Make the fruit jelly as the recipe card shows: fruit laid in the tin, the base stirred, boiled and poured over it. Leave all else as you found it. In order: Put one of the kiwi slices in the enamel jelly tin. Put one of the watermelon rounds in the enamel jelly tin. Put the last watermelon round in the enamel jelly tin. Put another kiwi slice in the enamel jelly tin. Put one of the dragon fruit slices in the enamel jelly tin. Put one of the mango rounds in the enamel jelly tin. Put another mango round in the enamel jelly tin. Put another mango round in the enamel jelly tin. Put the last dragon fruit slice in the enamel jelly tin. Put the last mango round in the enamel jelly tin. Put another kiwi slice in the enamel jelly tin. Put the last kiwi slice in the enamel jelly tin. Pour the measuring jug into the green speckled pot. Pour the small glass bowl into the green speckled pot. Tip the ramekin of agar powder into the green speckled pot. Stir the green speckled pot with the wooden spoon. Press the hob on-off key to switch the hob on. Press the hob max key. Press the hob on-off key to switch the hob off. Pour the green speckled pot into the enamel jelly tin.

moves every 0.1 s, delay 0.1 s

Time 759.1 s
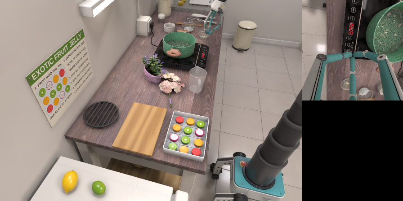C544 R592656567484599505424484563004t500492700i507505700m493504699e695578556

hold
hold
hold
hold
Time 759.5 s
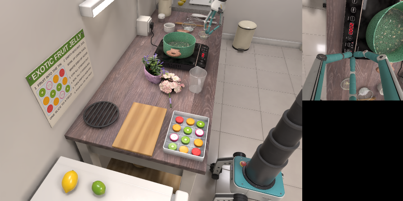C544 R592656567484599505424484563004t500492700i507505700m493504699e695578556

hold
hold
hold
hold
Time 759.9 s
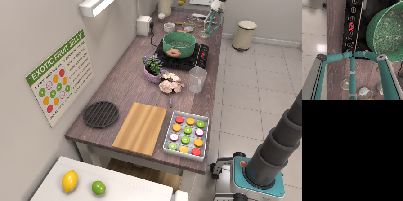C544 R592656567484599505424484563004t500492700i507505700m493504699e695578556

hold
hold
hold
hold
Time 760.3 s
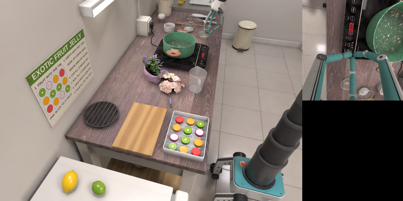C544 R592656567484599505424484563004t500492700i507505700m493504699e695578556

hold
hold
hold
hold
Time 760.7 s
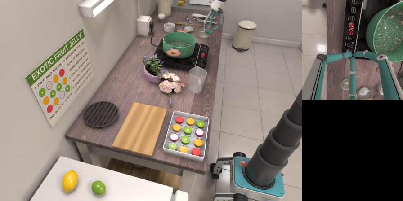C544 R592656567484599505424484563004t500492700i507505700m493504699e695578556

hold
hold
hold
hold
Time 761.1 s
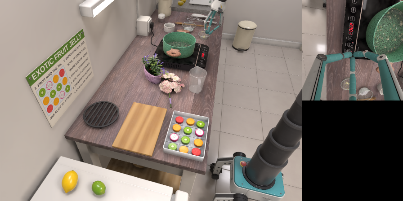C544 R592656567484599505424484563004t500492700i507505700m493504699e695578556

hold
hold
hold
hold
